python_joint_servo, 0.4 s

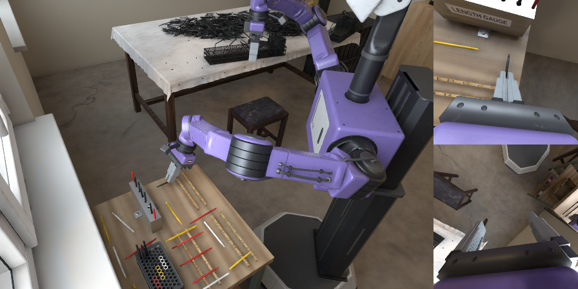R joints 154 64 65 111 5 -144 106, 369 -282 335, 0 0 -100, 0 100 0, 94. L joints 109 19 56 88 -72 -85 -42, 593 130 27, 33 30 -90, 69 -72 1, 4. Torso joints 600. Camera 358 795 789, 9 -75 -65, -99 -16 4
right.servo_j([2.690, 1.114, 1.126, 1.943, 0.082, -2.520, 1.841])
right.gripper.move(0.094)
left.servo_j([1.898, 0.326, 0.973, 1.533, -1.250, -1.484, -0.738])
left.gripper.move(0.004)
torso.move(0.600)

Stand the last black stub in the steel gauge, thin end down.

right.servo_j([2.687, 1.117, 1.127, 1.946, 0.077, -2.516, 1.840])
left.servo_j([2.032, 0.379, 0.887, 1.677, -1.348, -1.451, -0.093])
left.gripper.move(0.000)
torso.move(0.601)
